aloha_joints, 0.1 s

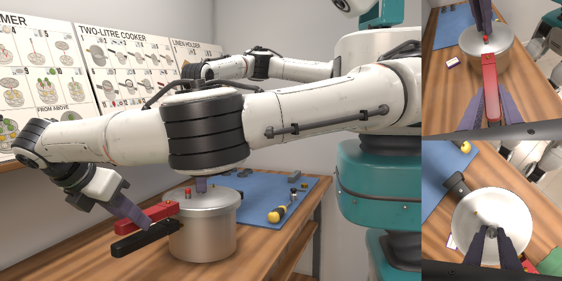R joints 101 17 -100 93 100 -83 54, 446 -33 161, 0 0 -100, -35 94 0, 25. L joints 82 39 -89 61 -49 85 -94, 520 160 141, -25 -66 -71, -93 35 0, 30. Torso joints 372. Base. Camera 194 789 412, 26 -95 -16, -97 -26 -3
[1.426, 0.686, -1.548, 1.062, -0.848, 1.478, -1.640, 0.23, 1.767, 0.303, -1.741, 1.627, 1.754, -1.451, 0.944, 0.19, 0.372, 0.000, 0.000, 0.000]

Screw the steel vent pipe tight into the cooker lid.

[1.426, 0.687, -1.548, 1.062, -0.846, 1.478, -1.640, 0.00, 1.778, 0.301, -1.758, 1.627, 1.764, -1.437, 1.378, 0.00, 0.372, 0.000, 0.000, 0.000]
